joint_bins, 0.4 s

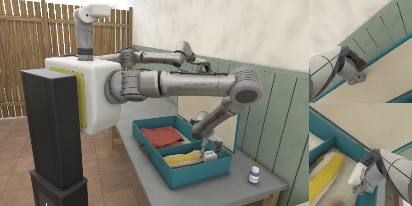R joints 68 89 -120 127 17 -52 127, 481 -443 105, -7 9 -99, 83 -54 -11, 76, tips 11 3 134, 25 95 135, 7 96 136, -11 95 132. L joints 100 9 -70 77 49 -63 65, 681 -301 473, 25 -16 -95, -79 53 -30, 26, tips 15 -29 134, 25 -72 135, 7 -72 135, -11 -72 132. Torso joints 793. Base. Camera -488 -707 685, 80 52 -30, 56 -83 5

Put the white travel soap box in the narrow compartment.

110 113 133 109 114 134 141 150 128 128 128 128 128 128 128 128 128 127 128 128 128 128 128 128 128 128 128 65 128 128 128 128 128 128 128 128 128 128 128 128 128 128 128 128
